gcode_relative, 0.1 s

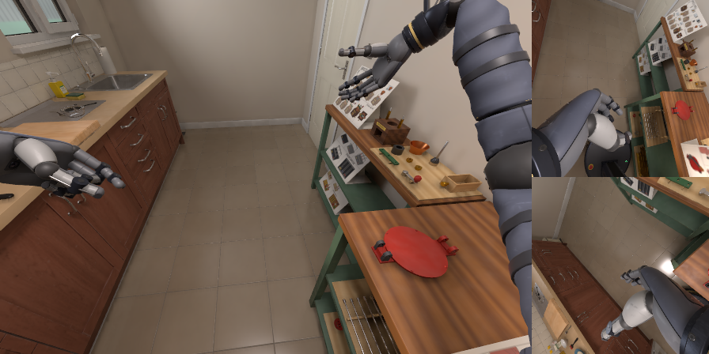R 692 -195 438, 17 94 -29, 46 -33 -82, 96, tips 15 -12 123, 21 106 124, 4 106 125, -13 107 122, -28 104 102. L 358 244 355, -20 -81 -55, -85 -14 50, 22, tips 15 -21 125, 15 -72 125, 6 -43 74, -10 -40 66, -22 -39 59. Base. Head 0 40. Camera 137 1 561, 76 0 -65, 0 -100 0

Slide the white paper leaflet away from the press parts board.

T1 G91 G1 X0.0 Y-0.7 Z-0.3
T2 G91 G1 X-0.2 Y-0.9 Z0.1 A0.0 B0.0 C0.0 S21.9
M100 (base) 0.0 0.0 -1.3
